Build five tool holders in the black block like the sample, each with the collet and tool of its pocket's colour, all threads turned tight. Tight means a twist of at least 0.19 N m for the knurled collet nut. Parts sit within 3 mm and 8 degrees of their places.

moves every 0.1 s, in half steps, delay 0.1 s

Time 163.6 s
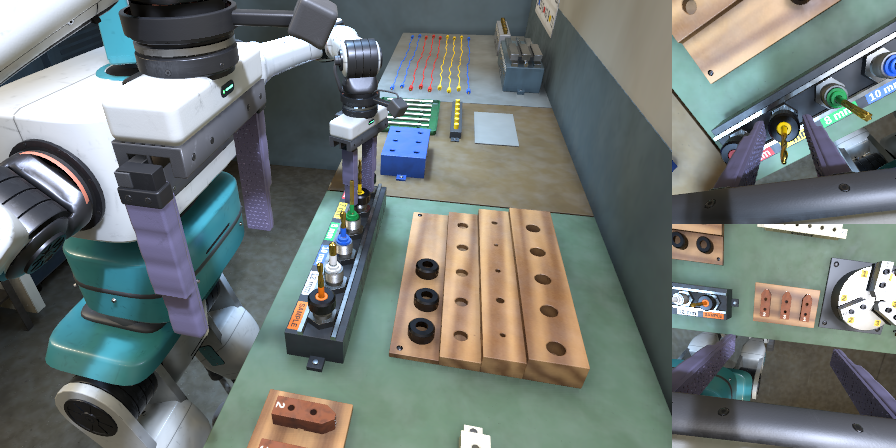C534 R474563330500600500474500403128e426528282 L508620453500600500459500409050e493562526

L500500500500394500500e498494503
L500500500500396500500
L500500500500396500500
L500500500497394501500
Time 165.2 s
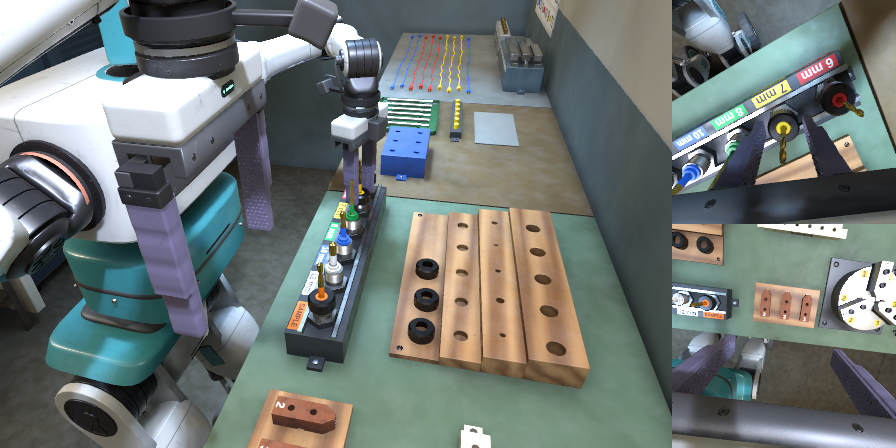C534 R474563330500600500474500403128e426528282 L508620454500600500547500588050e493561527

L500500500500394500500
L500500500500394500500
L500500500500394500500
L500500500500394500500e498494503
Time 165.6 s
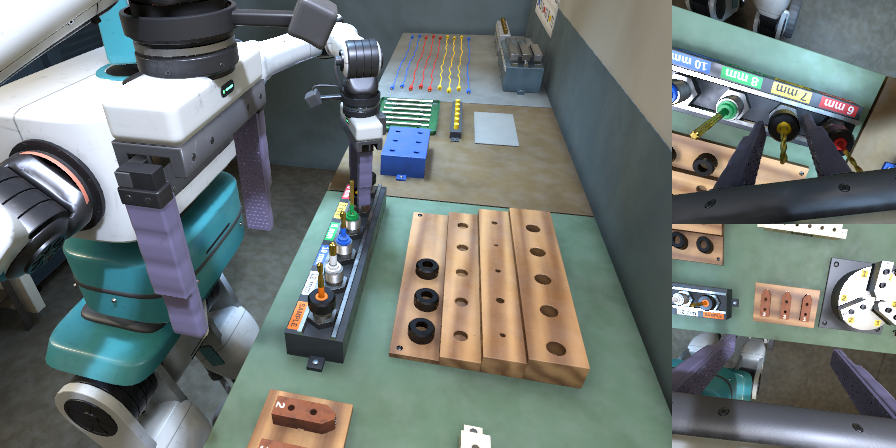C534 R474563330500600500474500403128e426528282 L508620454500600500461500592050e493560527

L500500500500402500483
L500500500500438500500
L500500500500474500500
hold
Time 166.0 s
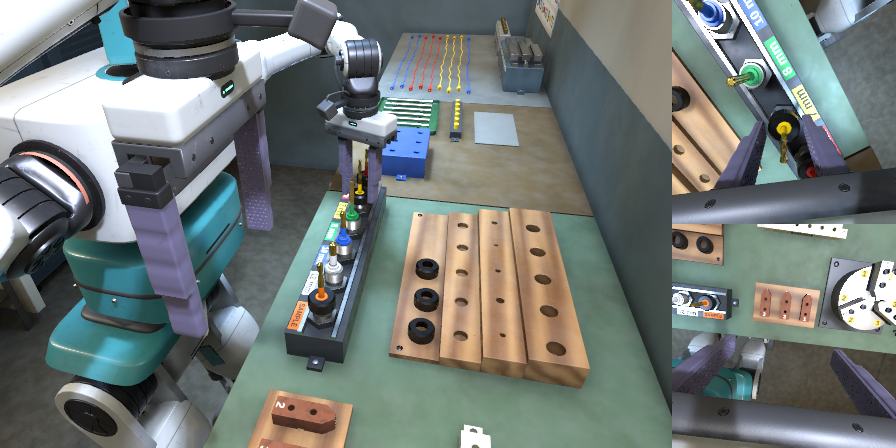C534 R474563330500600500474500403128e426528282 L508620454500600500418500557040e493559527

hold
hold
L501500498500500500490
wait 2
L500500500
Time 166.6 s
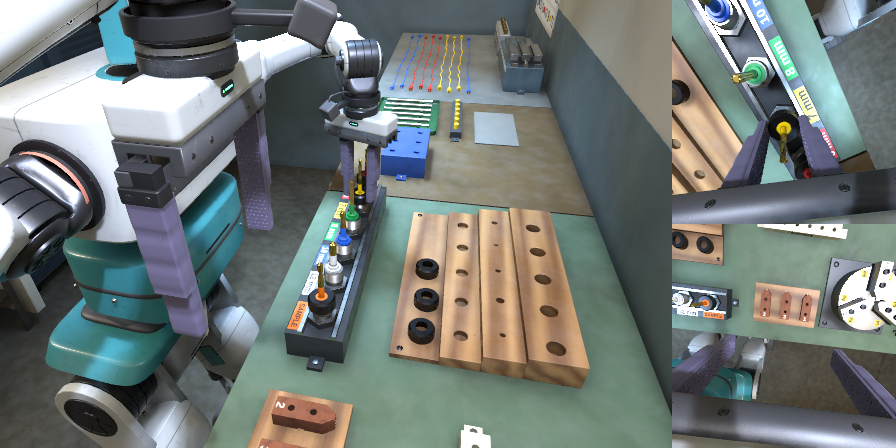C534 R474563330500600500474500403128e426528282 L508620454500600500416500554040e493559527

L500500500500524500500
L500500500500564500500
L500500500500592500500
L500500500500600500500e499500502
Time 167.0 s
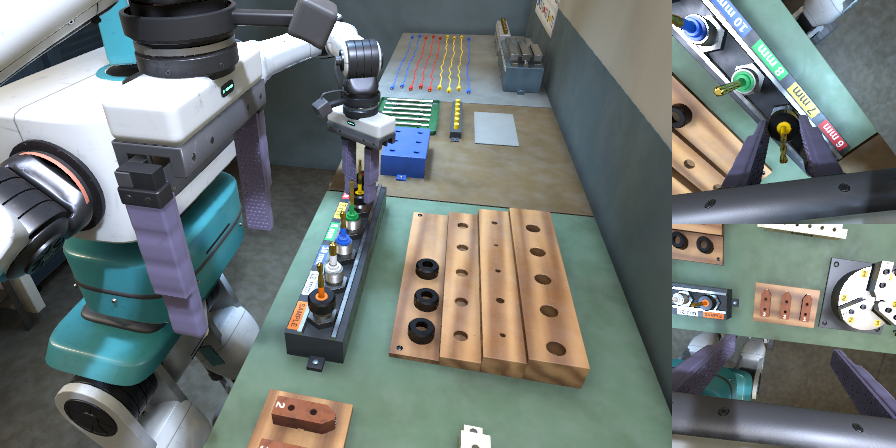C534 R474563330500600500474500403128e426528282 L508621454500600500437500577040e493560527

L500500500500602500500
L500500500500602500500
L500500500500602500500
L500500500500602500500e499498502
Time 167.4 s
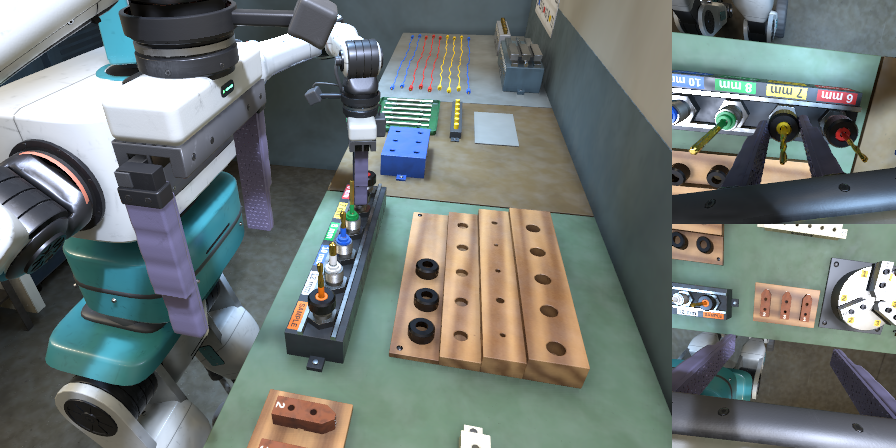C534 R474563330500600500474500403128e426528282 L508621454500600500508500600040e493560527

L500500500500602500500
L500500500500602500500
L500500500500602500500
L500500500500602500500
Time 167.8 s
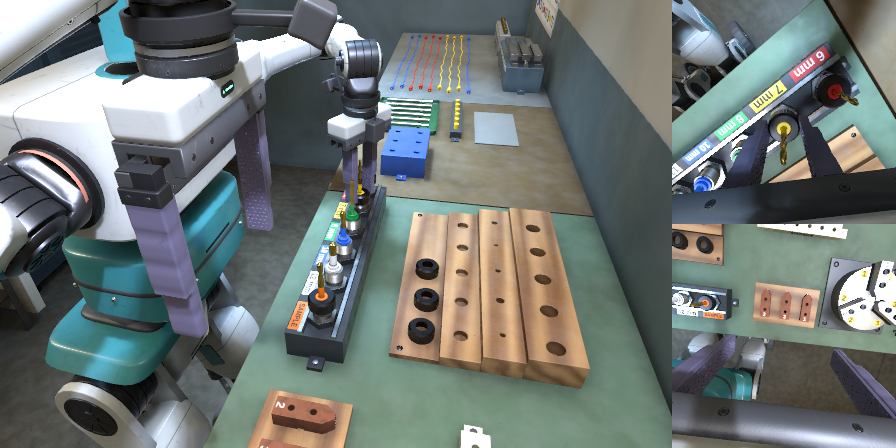C534 R474563330500600500474500403128e425528282 L508621453500600500575500566040e493560527

L500500500500602500500e499498502
L500500500500602500500
L500500500500602500500
L500500500500602500500
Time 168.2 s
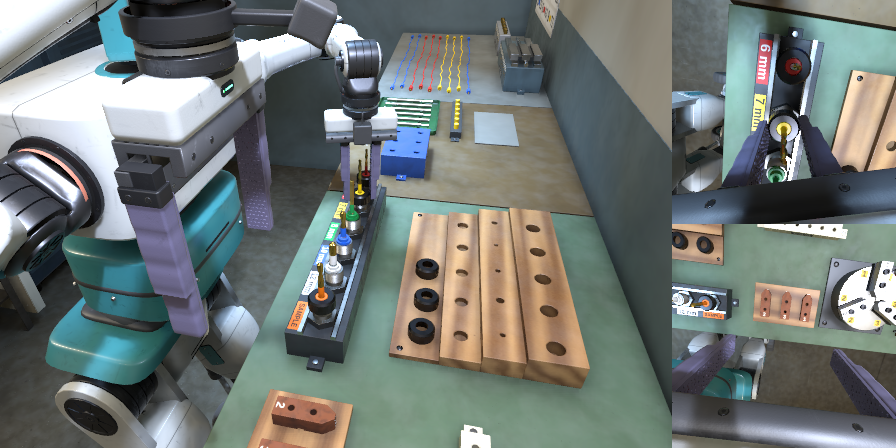C534 R474563330500600500474500403128e425527282 L508621453500600500600500496040e493561527

L500500500500602500500
L500500500500600500500e498496499
L500500500500600500500
L500500500500602500500
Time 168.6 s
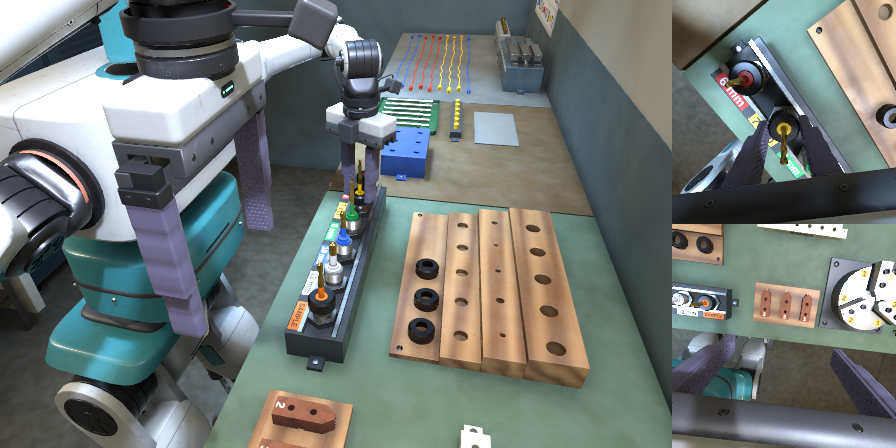C534 R474564330500600500474500403128e426528282 L508621453500600500570500428040e493561527

L500500500500602500500
L500500500500602500500
L500500500500596500500
L501500498500584500500
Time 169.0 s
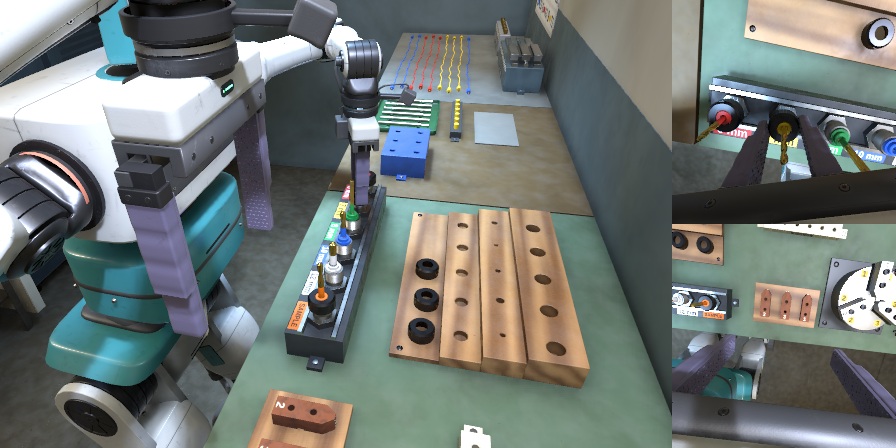C534 R474563330500600500474500403128e426528282 L508621454500600500502500400040e493562527

L500500500500576500500e498496503
L500500500500576500500
L500500500501574498500
L500500500500572500500
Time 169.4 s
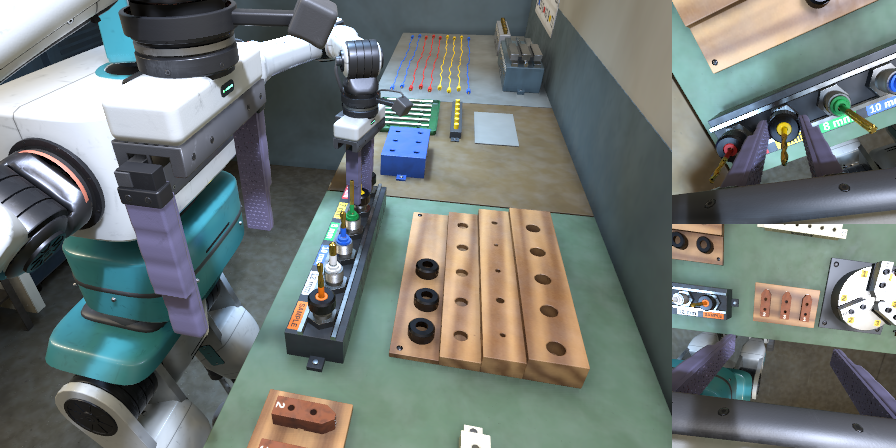C534 R474563330500600500474500403128e426528282 L508621453500600500448500415041e493562527

L500500500500558500500
L500500500500530500500
hold
hold
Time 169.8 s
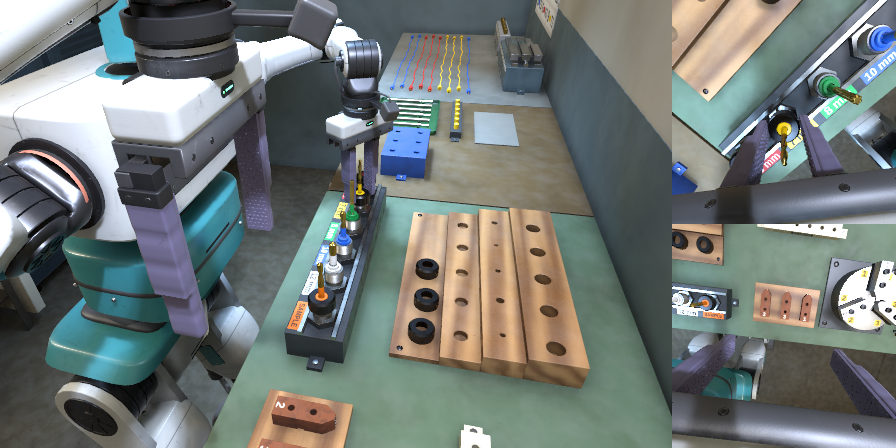C534 R474563330500600500474500403128e426528282 L508621453500600500424500435042e493562527

L500500500500502500513
hold
hold
hold
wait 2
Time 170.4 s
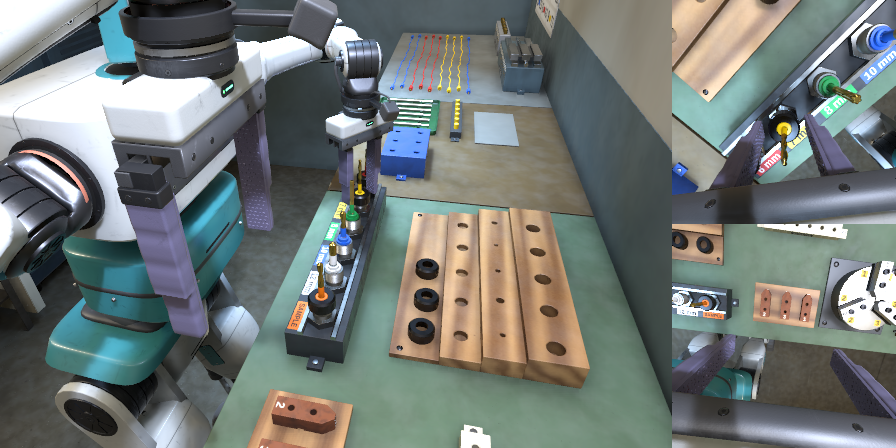C534 R474563330500600500474500403128e426528282 L508621453500600500424500435055e493562527

L500496500
L500482500500492500500
L500462500500482500500
L500440500500472500500
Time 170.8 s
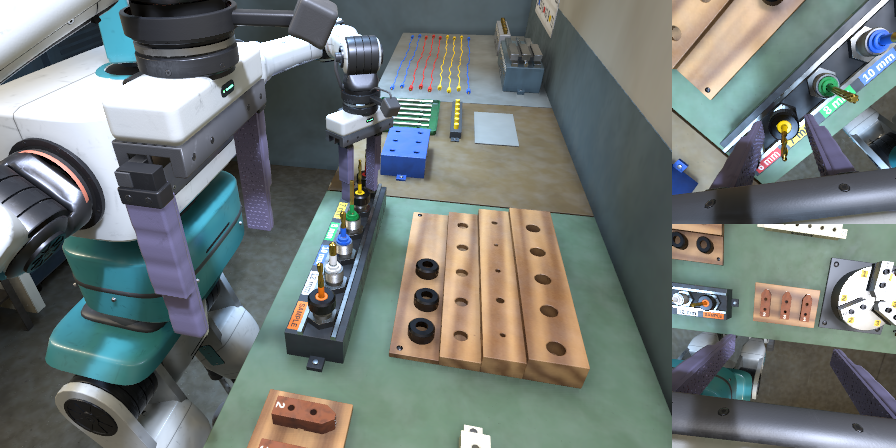C534 R474563330500600500474500403128e426528282 L508618454500600500426500432055e493562526

L500424500500466500500e506470494
L500422500500464500500e508464488
L501430498500466500500
L504450493500472500500
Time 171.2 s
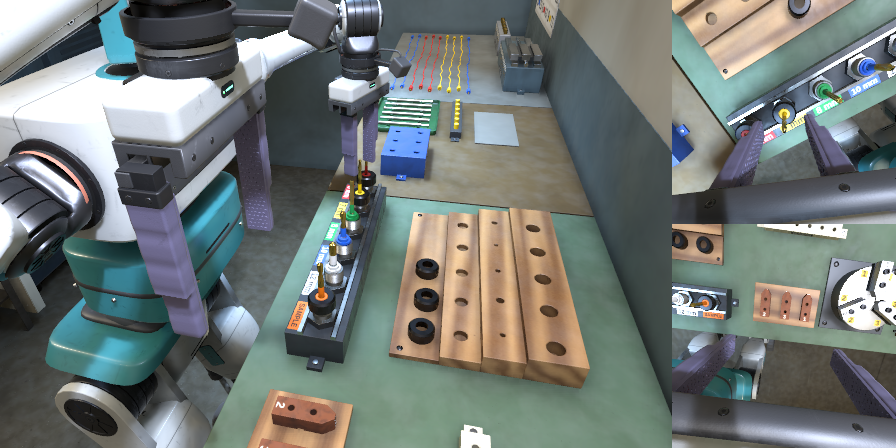C534 R474564330500600500474500403128e426528282 L508602453501600500446500416055e495556525

L512470486501478503500
L526488472501476503500
L542502456500470500500
L551514443500466500500
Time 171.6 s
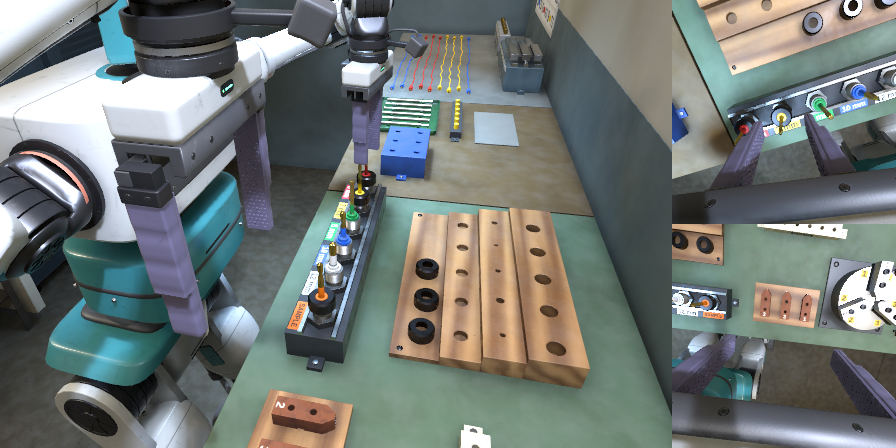C534 R474563330500600500474500403128e426528282 L513596449500600500463500407055e499552520

L553524439500464500500
L547536445499462497500
L538544454499462497500
L535552456498462499500e522510467
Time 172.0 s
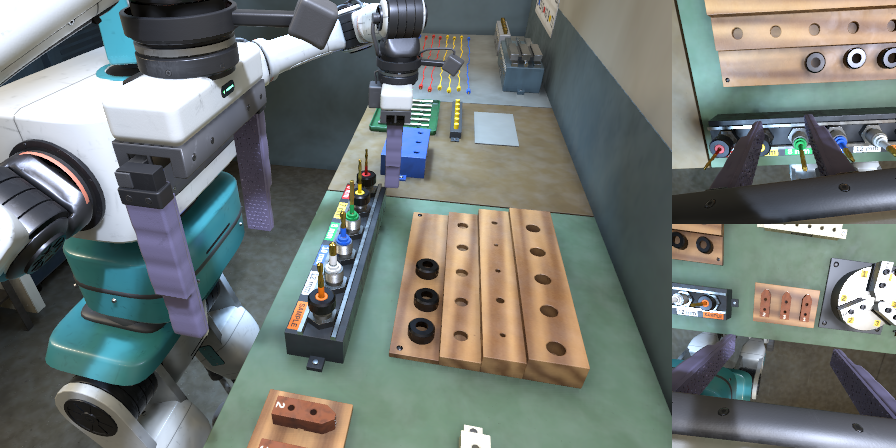C534 R474563330500600500474500403128e426528282 L523603437500600501490501400055e508552509

L533560455498462499500
L534562453498462499500
L534562453498462499500
L536562454499462497500
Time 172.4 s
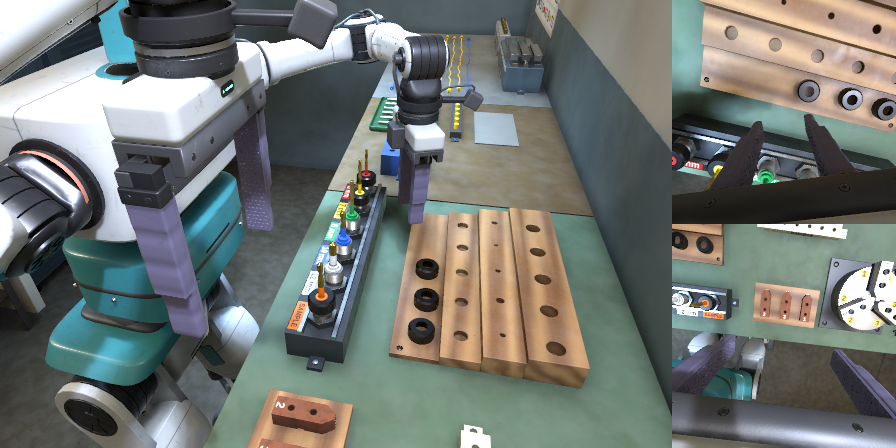C534 R474563330500600500474500403128e426528282 L530615427499600500519500402055e513556500

L533560455499464497500
L527548463498470499500
L520534475498478499500
L511518488498488499500
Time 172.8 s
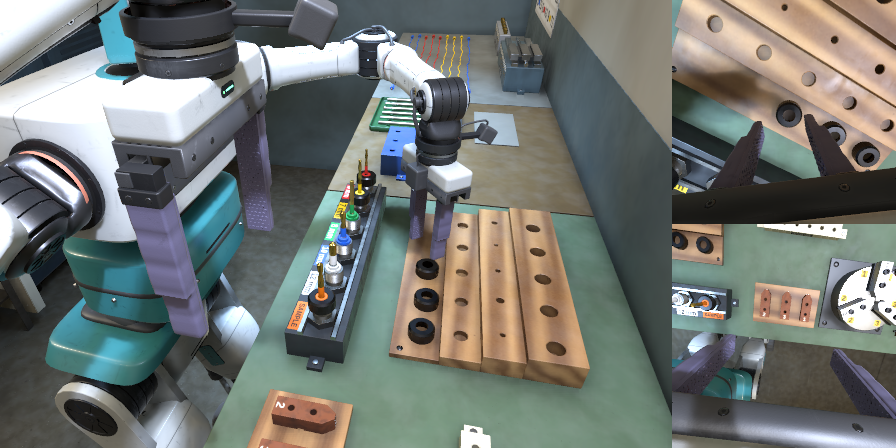C534 R474563330500600500474500403128e426528282 L537628417500600500545500411055e518562490

hold
hold
hold
L498518499
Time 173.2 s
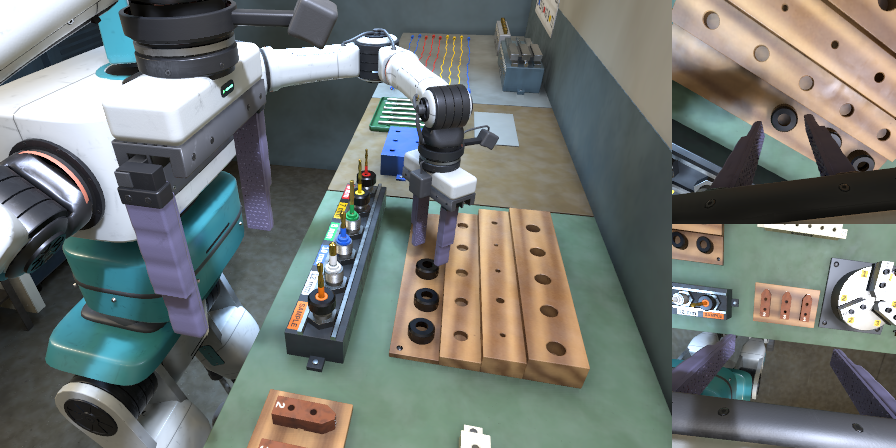C534 R474563330500600500474500403128e426528282 L538628417500600500546500411055e518562490

L498536499
L500542500
L500534500
L500522500
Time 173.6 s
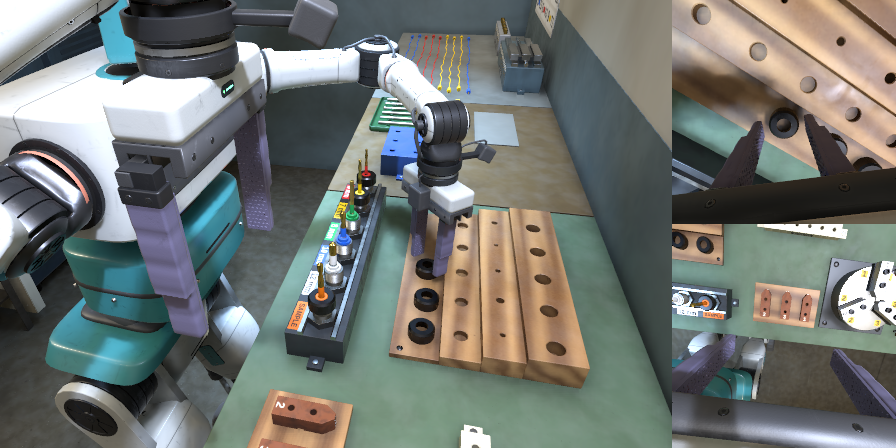C534 R474563330500600500474500403128e426528282 L537636417500600500546500411055e518566490

hold
L500500500
L498498499500500500478
hold
L500500500
hold
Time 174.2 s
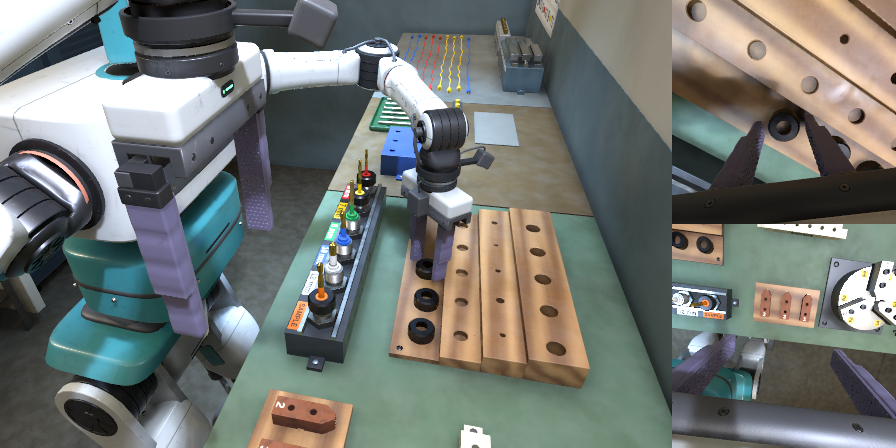C534 R474563330500600500474500403128e426528282 L537637417500600500546500411055e518566490

hold
hold
L500498500
L500484500500492500500
L500466500500482500500
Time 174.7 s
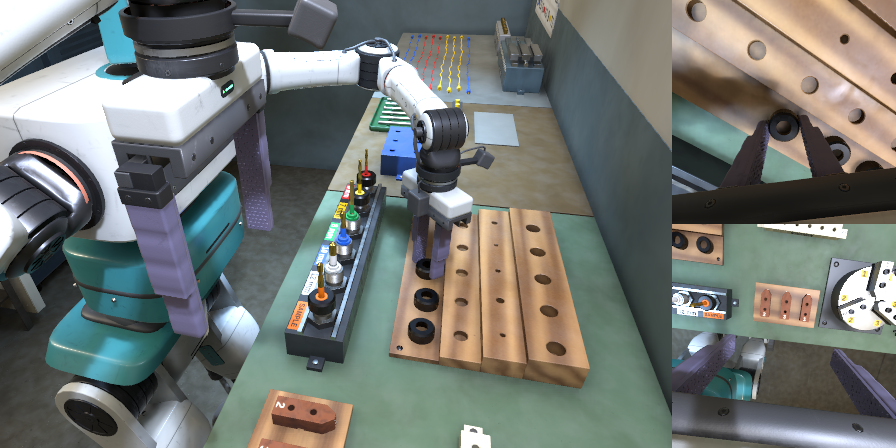C534 R474563330500600500474500403128e426528282 L537637417500600500546500411041e518566490

L495442504500474500500
L488426507500466500500e497462508
L481432511500462500500e495460511
L474446514502462501500
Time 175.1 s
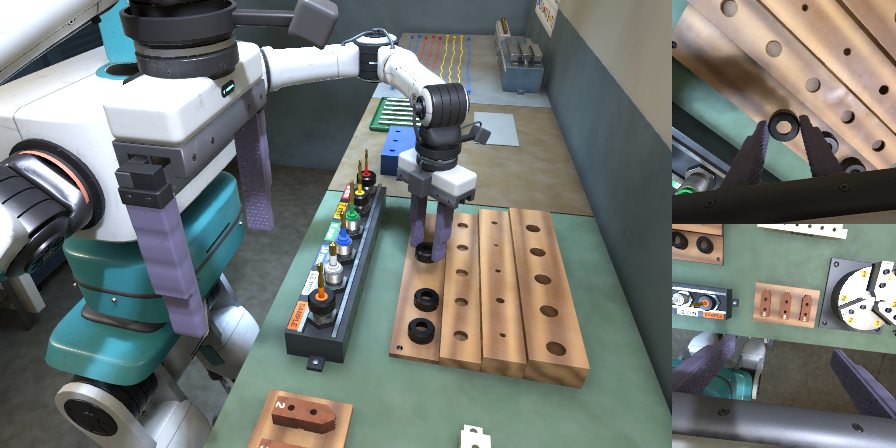C534 R474563330500600500474500403128e426528282 L536626418500600500562499422041e518561491

L466450518502462501500
L459446521500462500500
L456444523500462500500
L457444524499462502500
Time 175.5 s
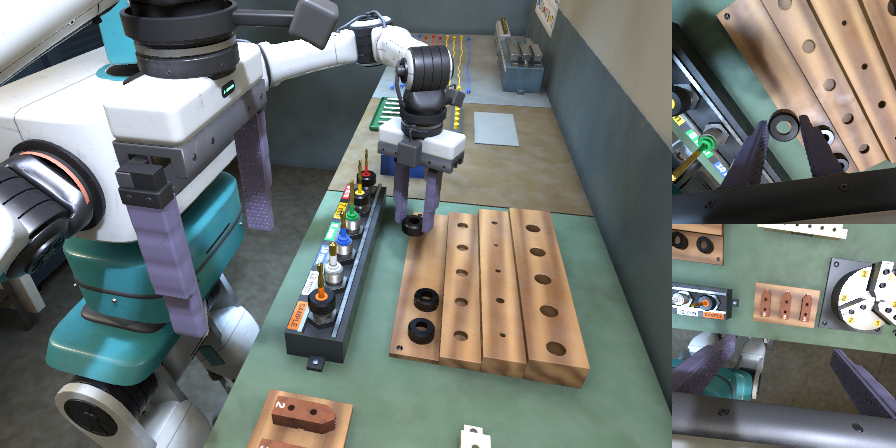C534 R474563330500600500474500403128e426528282 L529614421501600500582499443041e516555495

L458446523499464502500
L458446523501464503500
L459452521502462501500
L461462519502462501500
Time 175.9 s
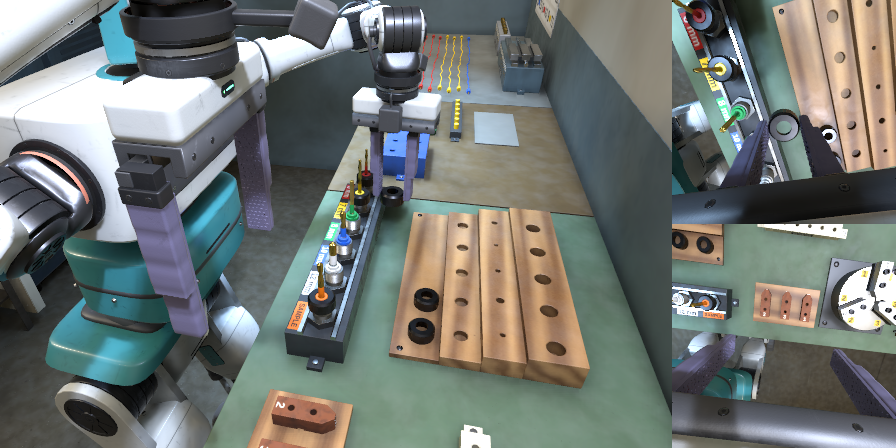C534 R474563330500600500474500403128e426528282 L520602426500600500595500468041e513549500

L451472527500462500500
L439480534499464502500
L445490531499470502500e477486530
L462498520502478501500
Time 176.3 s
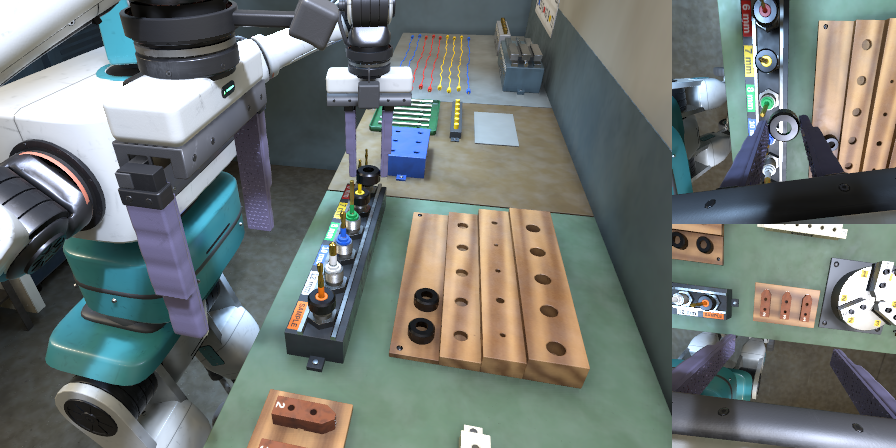C534 R474563330500600500474500403128e426528282 L509595432501600500600499496041e509545506

L480502508502488501500
hold
hold
hold
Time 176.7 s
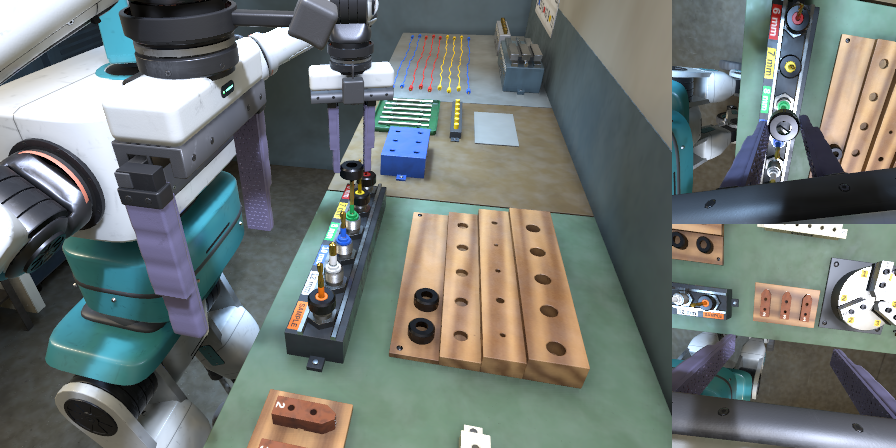C534 R474563330500600500474500403128e426528282 L504595435500600500600500506041e507544508

L500500500500454500500
L500500500500414500500
L500508500500430500500
L500520500500464500500
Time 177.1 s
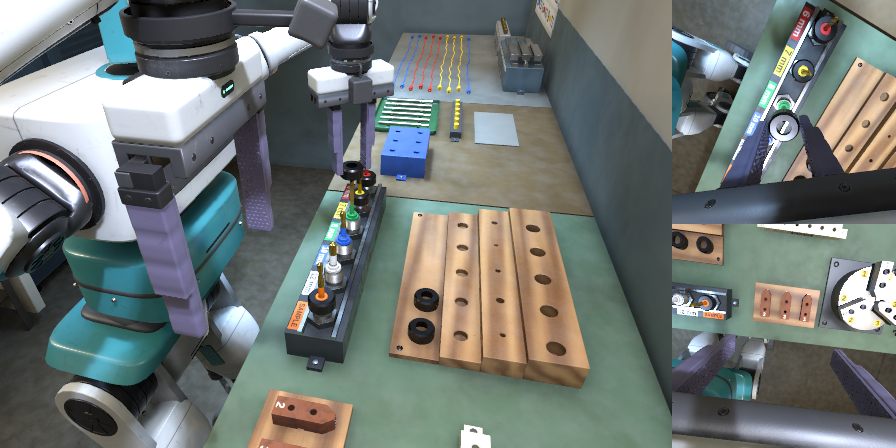C534 R474563330500600500474500403128e426528282 L504595435500600500590500543041e506543508

L500534500500474500500
L502542501498470499500e497510505
L500546500498466499500e497510508
L500546500500466500500e501514506
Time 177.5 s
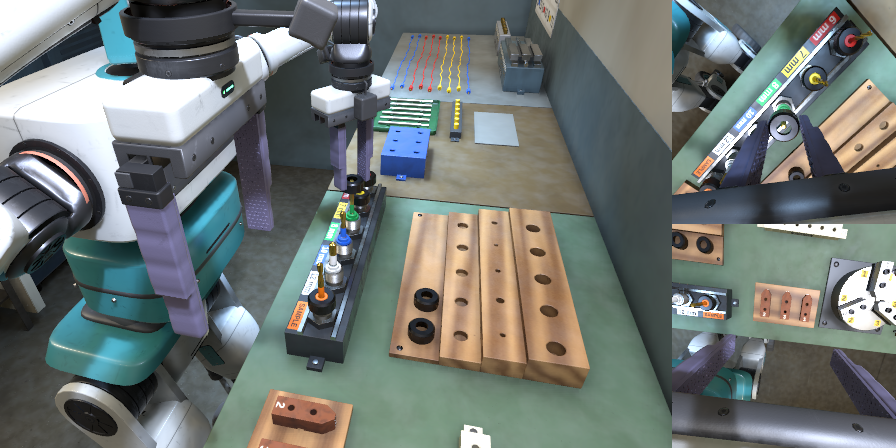C534 R474563330500600500474500403128e426528282 L504603435500600500578500563041e506545509

L500546500500466500500e502516504
L500544500500468500500e502516504
L500534500500476500500e502512504
L500526500500482500500
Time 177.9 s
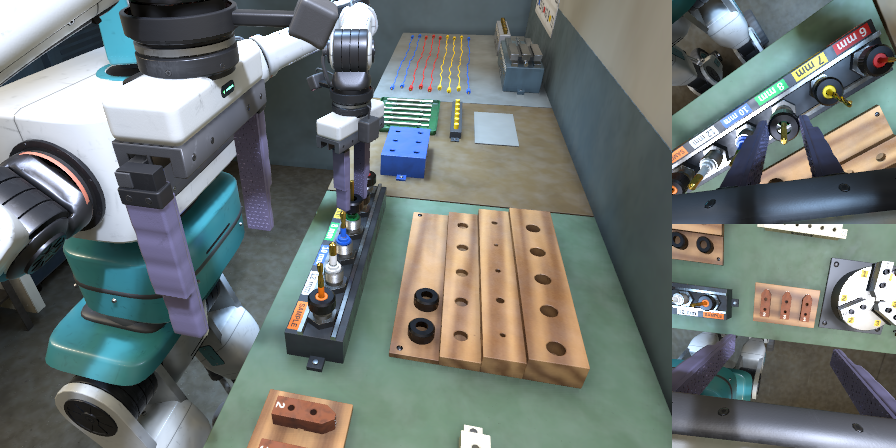C534 R474563330500600500474500403128e426528282 L504613435500600500560500580041e506548510

L500520500500486500500
L500518500500488500500
L500516500500488500500
L500514500498496499500
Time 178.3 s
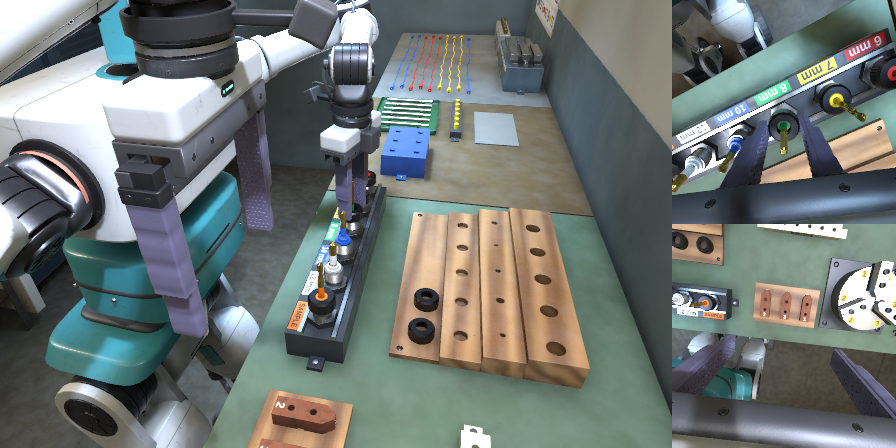C534 R474563330500600500474500403128e426528282 L504618435500600500550500587041e507550510

L500508500500536500500
L500502500500580500500
L500502500500600500500e500506500
L500502500500604500500
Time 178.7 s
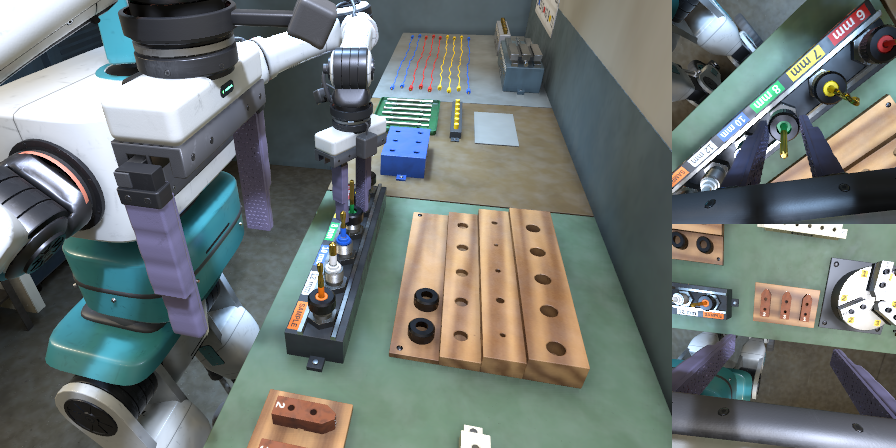C534 R474563330500600500474500403128e426528282 L504619435500600500578500562041e507552510

L500502500500606500500
L500502500500606500500
L500502500500606500500e501504498
L502502501500606500500
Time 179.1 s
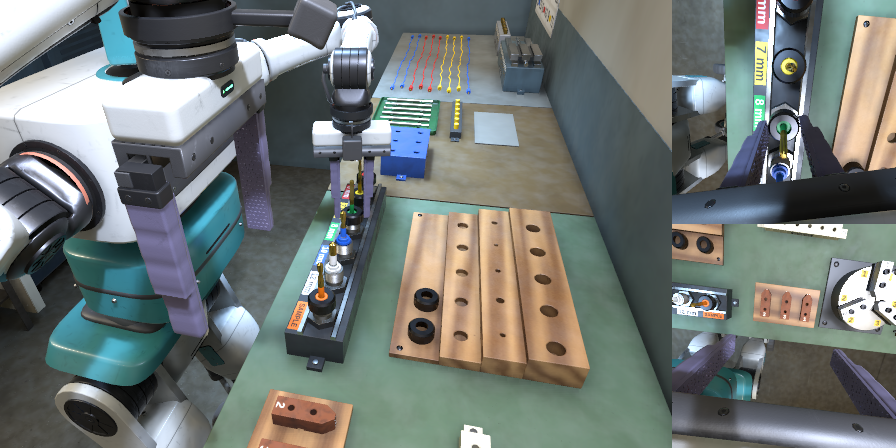C534 R474563330500600500474500403128e426528282 L504619435500600500599500489041e507553510

L502502501501606498500
L502502501501604498500
L502502501500604500500e499500497
L502502501500604500500
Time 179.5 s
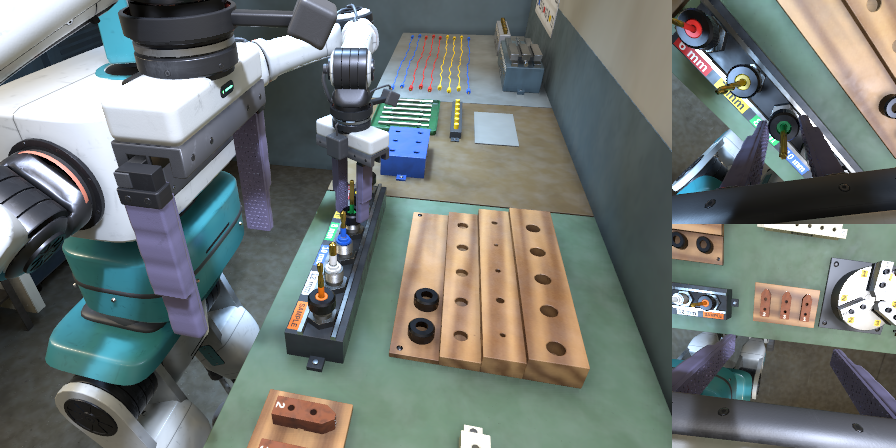C534 R474563330500600500474500403128e426528282 L504619435500600500563500422041e508555510

L502502501501604498500
L502502501501604498500
L500502500500604500500
L500502500500604500500e500502500
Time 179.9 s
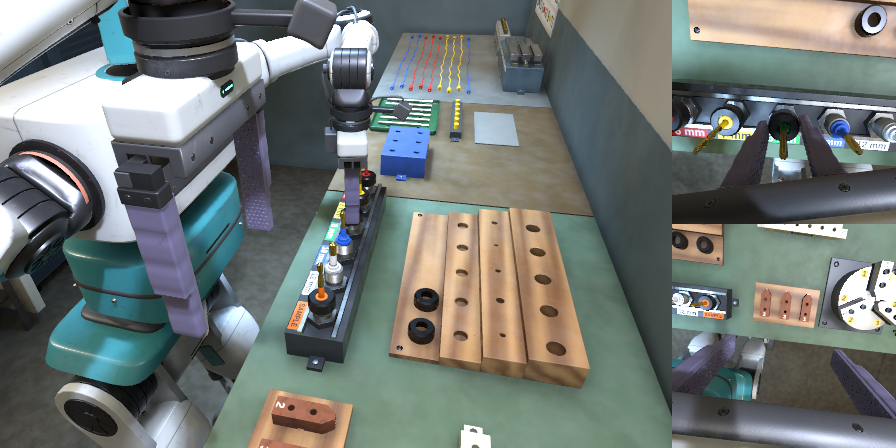C534 R474563330500600500474500403128e426528282 L504619435500600500490500401041e508556510

L500502500500604500500
L501502498501604498500
L501502498501604498500
L501502498500598500510
